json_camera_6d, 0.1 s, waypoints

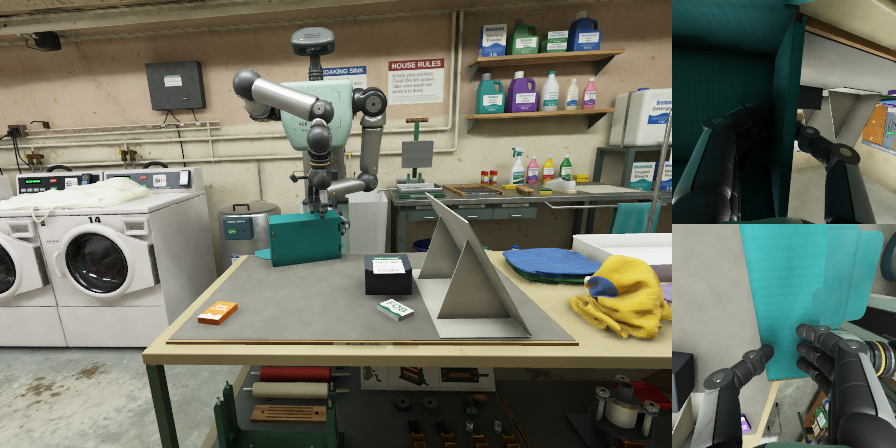R -51 -45 1104, 0 91 41, -29 -40 87, 26, tips 0 -21 144, 23 23 147, 0 22 147, -23 22 147. L 5 29 1147, 26 56 -79, 96 -10 25, 15, tips 0 14 142, 23 -18 146, 0 -19 146, -23 -20 146. Base. Camera 1222, -4 -97 -24
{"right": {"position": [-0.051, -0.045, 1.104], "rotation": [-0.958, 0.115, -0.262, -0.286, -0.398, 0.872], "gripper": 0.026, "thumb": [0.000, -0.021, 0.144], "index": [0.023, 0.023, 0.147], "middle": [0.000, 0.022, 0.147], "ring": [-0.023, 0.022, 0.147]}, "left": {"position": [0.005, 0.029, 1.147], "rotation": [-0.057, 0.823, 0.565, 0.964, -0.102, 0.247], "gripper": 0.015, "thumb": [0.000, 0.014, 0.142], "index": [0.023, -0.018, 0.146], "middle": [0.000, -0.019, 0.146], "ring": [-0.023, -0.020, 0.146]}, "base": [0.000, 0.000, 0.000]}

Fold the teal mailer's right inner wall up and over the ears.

{"right": {"position": [-0.052, -0.036, 1.108], "rotation": [-0.958, 0.113, -0.263, -0.286, -0.413, 0.865], "gripper": 0.042, "thumb": [0.000, -0.038, 0.148], "index": [0.023, 0.023, 0.147], "middle": [0.000, 0.022, 0.147], "ring": [-0.023, 0.022, 0.147]}, "left": {"position": [0.005, 0.029, 1.149], "rotation": [-0.062, 0.824, 0.563, 0.960, -0.105, 0.260], "gripper": 0.000, "thumb": [0.000, 0.004, 0.138], "index": [0.023, -0.008, 0.143], "middle": [0.000, -0.009, 0.143], "ring": [-0.023, -0.010, 0.143]}, "base": [0.000, 0.000, 0.000]}
